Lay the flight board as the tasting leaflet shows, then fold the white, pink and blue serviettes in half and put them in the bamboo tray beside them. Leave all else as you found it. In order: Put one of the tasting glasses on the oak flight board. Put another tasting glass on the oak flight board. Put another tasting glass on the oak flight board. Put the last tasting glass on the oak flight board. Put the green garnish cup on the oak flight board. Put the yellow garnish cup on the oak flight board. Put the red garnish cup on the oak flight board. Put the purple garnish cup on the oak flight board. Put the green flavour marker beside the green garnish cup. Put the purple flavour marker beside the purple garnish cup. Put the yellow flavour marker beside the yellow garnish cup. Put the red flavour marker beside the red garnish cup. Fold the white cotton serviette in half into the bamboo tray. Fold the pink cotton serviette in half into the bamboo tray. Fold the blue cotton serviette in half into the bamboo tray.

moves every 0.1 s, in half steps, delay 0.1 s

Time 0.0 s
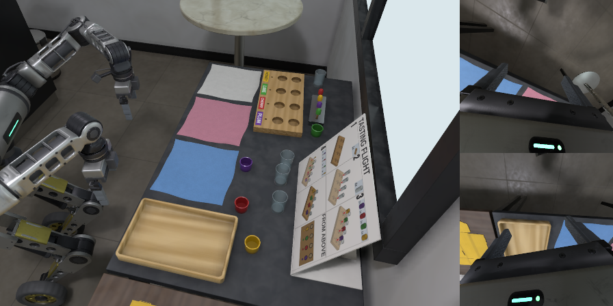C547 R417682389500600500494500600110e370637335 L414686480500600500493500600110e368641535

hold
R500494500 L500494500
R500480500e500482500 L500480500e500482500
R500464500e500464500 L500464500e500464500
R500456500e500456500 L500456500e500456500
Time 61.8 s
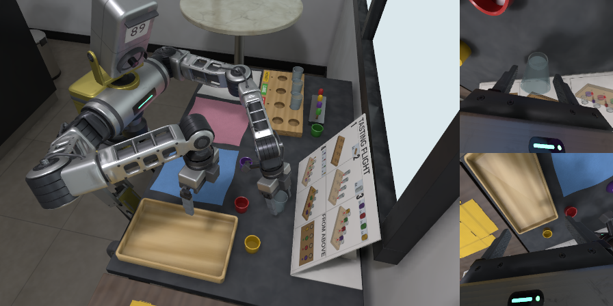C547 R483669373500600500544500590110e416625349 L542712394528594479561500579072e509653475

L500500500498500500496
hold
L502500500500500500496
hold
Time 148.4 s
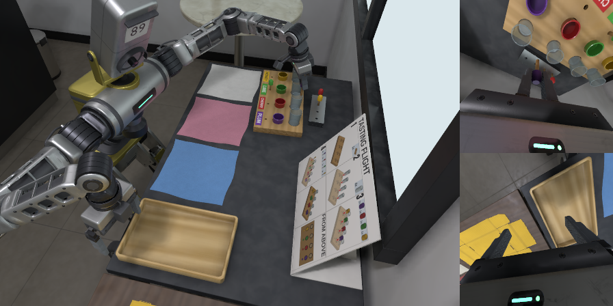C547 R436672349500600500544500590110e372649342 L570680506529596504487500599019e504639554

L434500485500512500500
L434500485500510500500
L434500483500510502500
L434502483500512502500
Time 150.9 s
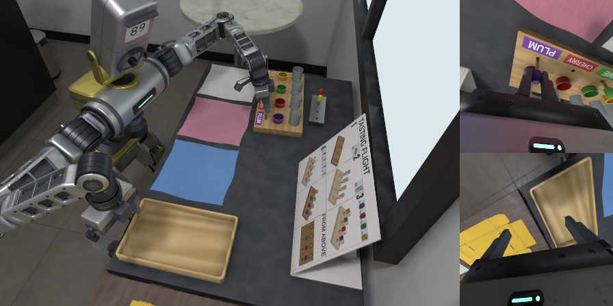C547 R436672349500600500544500590110e372649342 L539702498529596498505500600019e496649565

L500508500
L500508500
L500508500
L500508500
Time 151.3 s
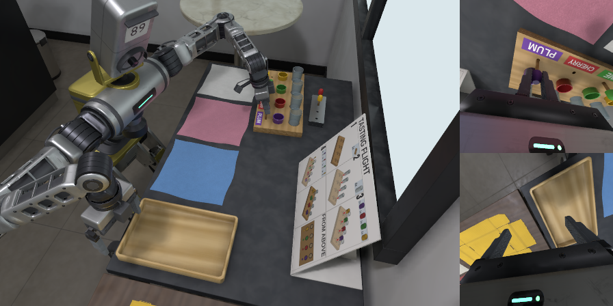C547 R436672349500600500544500590110e372649342 L539704498529596498505500600019e496649565

L500508500
L500506500
L500504500
hold
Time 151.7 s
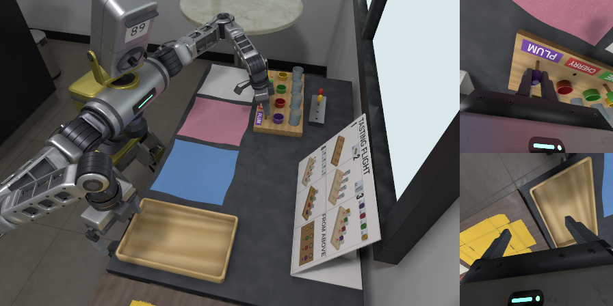C547 R436672349500600500544500590110e372649342 L539705498529596498505500600019e496650565

hold
hold
L500504500
L500506500
L500508500
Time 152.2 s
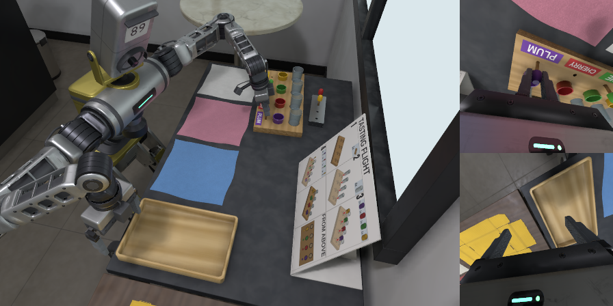C547 R436672349500600500544500590110e372649342 L539706498529596498505500600019e496650565

L500508500
L500508500
L500508500
hold
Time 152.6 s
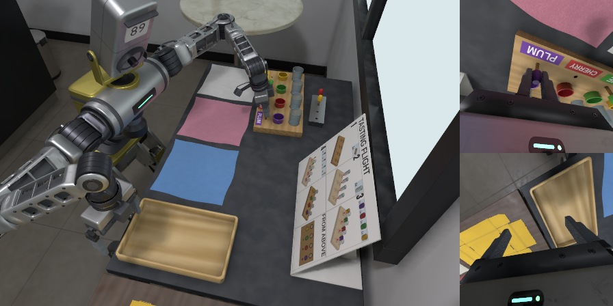C547 R436672349500600500544500590110e372649342 L539707498529596498505500600019e496650565

hold
L500504500
L500502500
L500500500
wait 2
L500500500500500500517
hold
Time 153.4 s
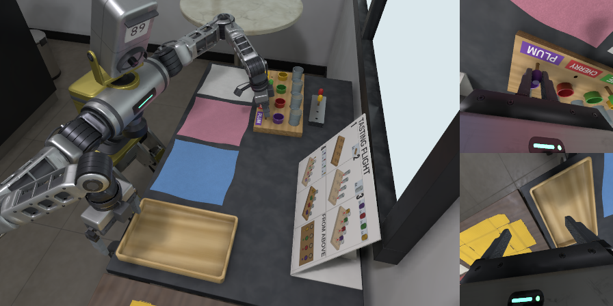C547 R436672349500600500544500590110e372649342 L539707498529596498505500600019e496650565

hold
hold
hold
hold
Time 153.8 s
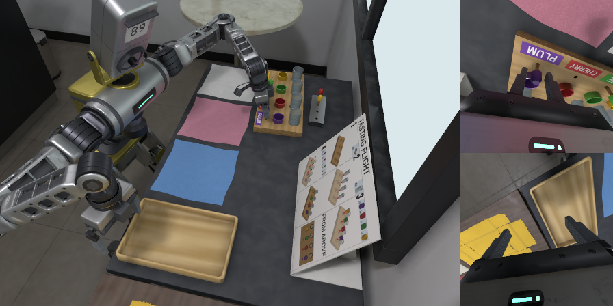C547 R436672349500600500544500590110e372649342 L539707498529596498505500600036e496650565

hold
L500490500
L500478500
L500466500
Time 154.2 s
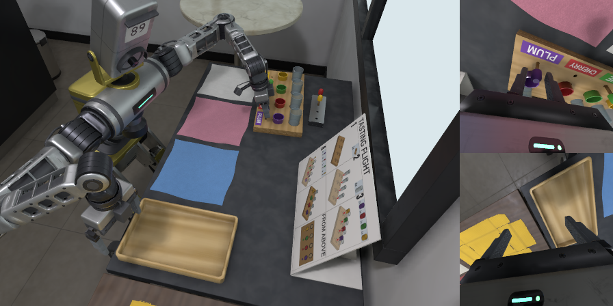C547 R436672349500600500544500590110e372649342 L539705498529596498505500600036e496650565

L500458500
L500450500
L504446503e498480498
L521450509500496500500
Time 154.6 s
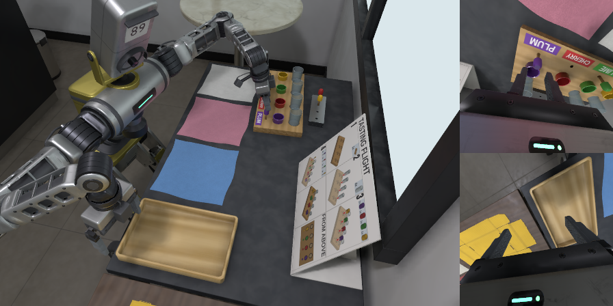C547 R436672349500600500544500590110e372649342 L539695498529596498505500600036e496648565

L540458517500492500500
L553476523500490500500
L561494526500490498500
L562500528500490498500
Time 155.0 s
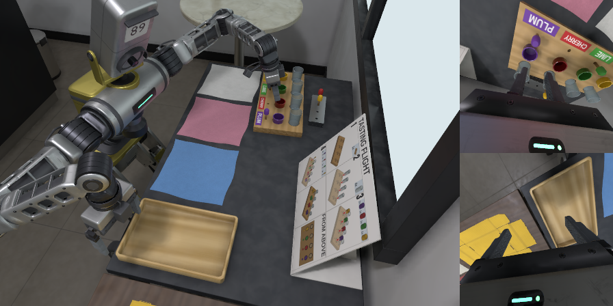C547 R436672349500600500544500590110e372649342 L549688502529596500499501600036e497645564

L564500529500490498500
L565500527500488498500
L563500526500488498500
L562498528500490500500
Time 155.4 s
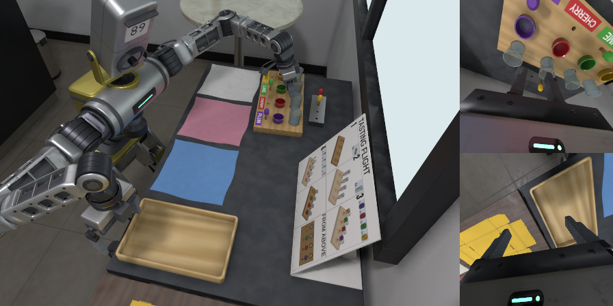C547 R436672349500600500544500590110e372649342 L563688508530595502490500600036e499645561

L562500528500490500500e516488476
L563500526500488498500
L565498527500488498500
L565500527500490498500
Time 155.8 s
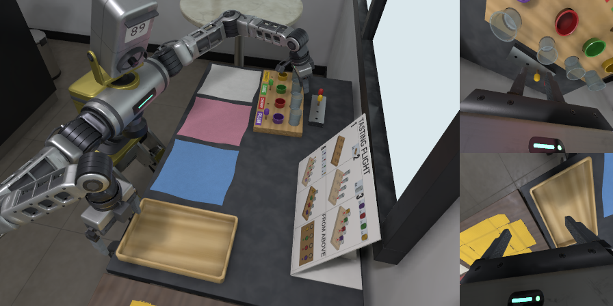C547 R436672349500600500544500590110e372649342 L577688515529595505482500598036e503643556

L561502526500490498500
L555514523500490498500
L545528520500492498500
L531534511
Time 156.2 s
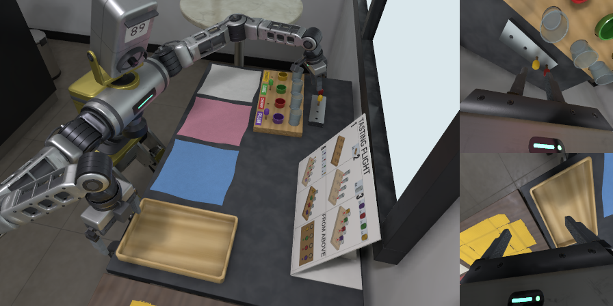C547 R436672349500600500544500590110e372649342 L591691521530595507474501597036e509644547

L515534505
L508528501
L504522503
L502512500
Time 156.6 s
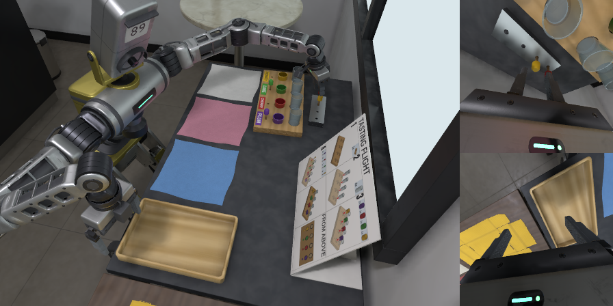C547 R436672349500600500544500590110e372649342 L593697521530595508474501596036e510646545

L500504500
L500500500
hold
L500502500
L502508500
L506516501
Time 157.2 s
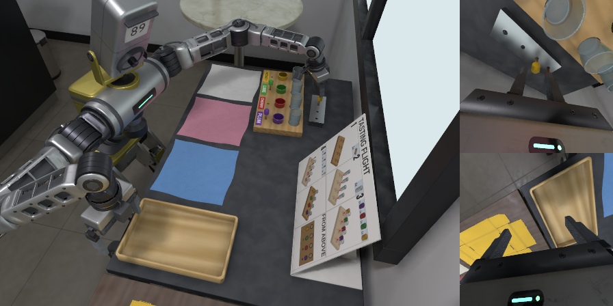C547 R436672349500600500544500590110e372649342 L593698521530595508474501596036e510647545

L508522501
L508524503502500500500
L508524503e506500489
L508526501e508506489
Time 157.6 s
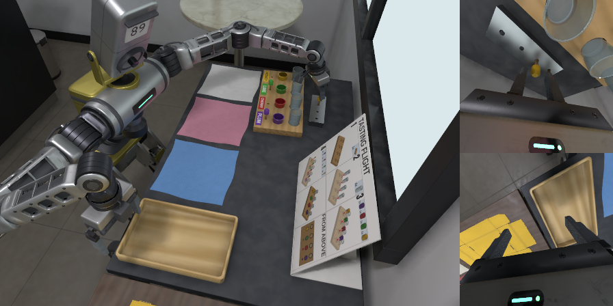C547 R436672349500600500544500590110e372649342 L595702522530595508474500596036e511648544

L508522501e508510491
L506520503
L504510503
hold
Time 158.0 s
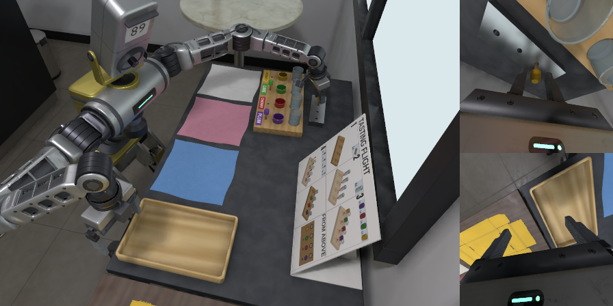C547 R436672349500600500544500590110e372649342 L597707522530595509474500596036e512650542

hold
hold
L500500500500500500464
hold
hold
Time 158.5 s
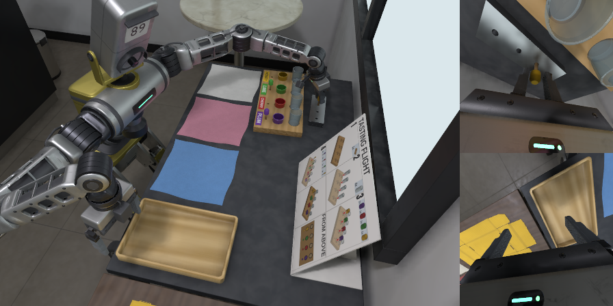C547 R436672349500600500544500590110e372649342 L597708522530595508474500596019e513650542

L500502500
hold
hold
L500492500
L500482500
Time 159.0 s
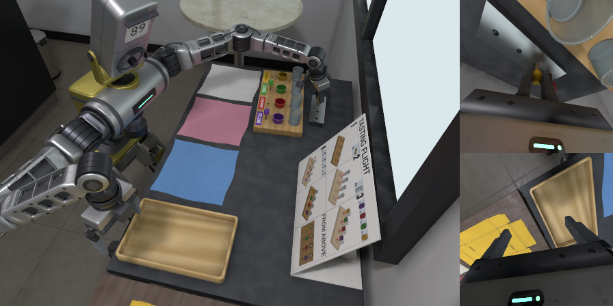C547 R436672349500600500544500590110e372649342 L597707522530595509474500596019e513650542

L500478500
L500478500
L500476500
L500472500
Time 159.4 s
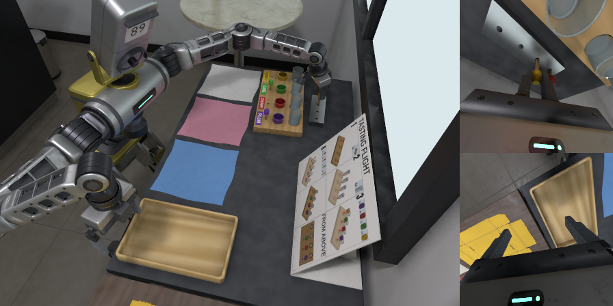C547 R436672349500600500544500590110e372649342 L597702522530595508474500596019e512648542

L500462500
L500450500
L500438500
L500434502
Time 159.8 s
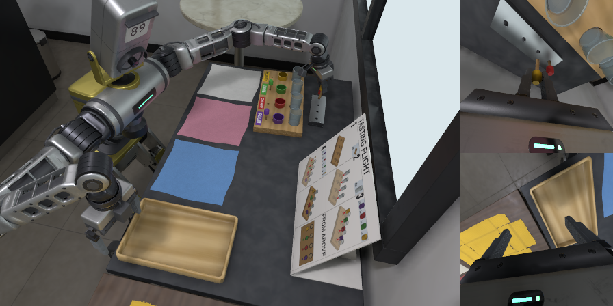C547 R436672349500600500544500590110e372649342 L597691522530595508474500596019e512644541

L492436511e494470499
L480444521500502502500
L468468535500504502500
L458490548500504500500
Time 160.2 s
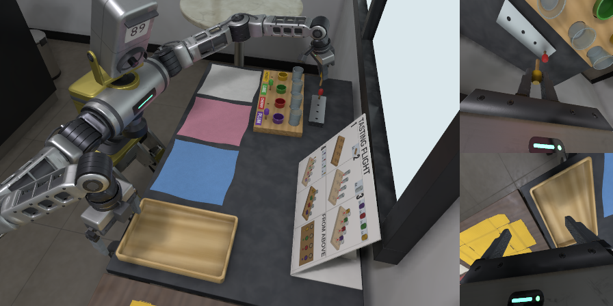C547 R436672349500600500544500590110e372649342 L594680526530595508475500597019e510640542

L455498553500504500500
L453500553500506500500
L453500551500506500500
L453500553500506500500
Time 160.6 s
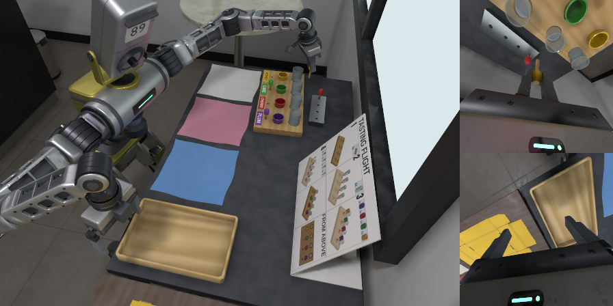C547 R436672349500600500544500590110e372649342 L583680537530595507479500598019e502642557

L453500553500506502500
L455500553500504502500
L455500551500504500500
L453500551502504500500
